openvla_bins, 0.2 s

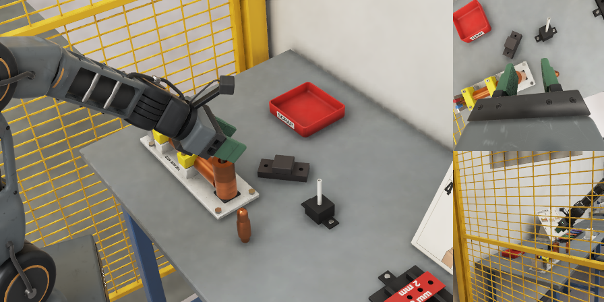R 6 -15 1202, 74 34 59, 32 59 -74, 44. Base. Camera 956, -9 -75 -65

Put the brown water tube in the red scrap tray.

120 111 148 126 117 120 119 128 128 128
